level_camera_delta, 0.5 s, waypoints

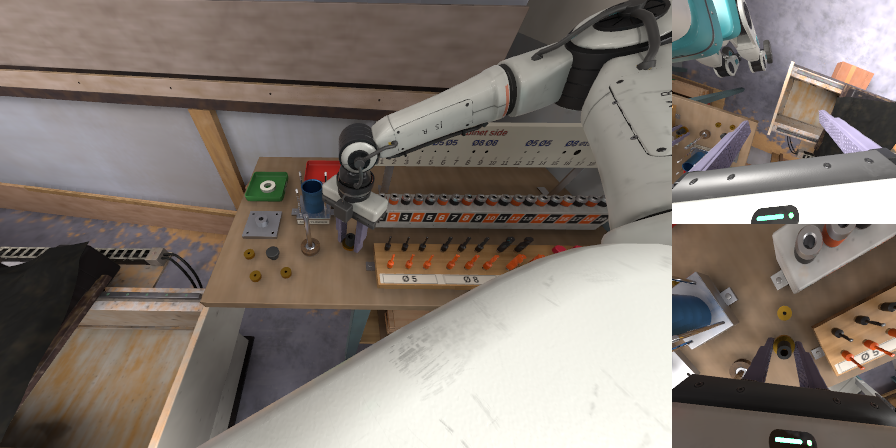R 35 458 327, 0 100 0, 78 0 -62, 39. L -384 144 9, 0 100 0, -89 0 -45, 128. Base. Head -26 50. Camera 489, 0 77 64, 100 0 0

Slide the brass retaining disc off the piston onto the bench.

R500504500500500500490 L500499500 B500500500
